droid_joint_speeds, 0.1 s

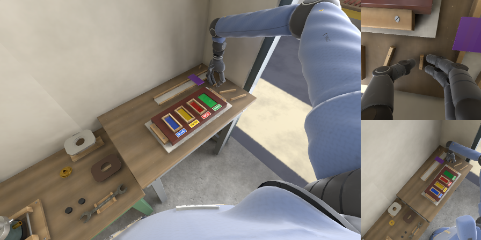R joints 94 35 -121 64 -72 15 92, 901 -450 24, -10 -6 -99, 88 46 -12, 23, tips 0 -23 176, 15 22 177, -15 21 178. Torso joints 787. Base. Head -13 53. Camera 131 -24 734, 58 -13 -80, -23 -97 0

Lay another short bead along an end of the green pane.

[-0.01, -0.01, 0.00, -0.02, 0.00, 0.01, -0.01, 0.92, 0.000, 0.014, -0.006, 0.000, -0.011, -0.002, 0.000, -0.009, -0.001, 0.000, 0.000, 0.000, 0.00, 0.00, 0.00]
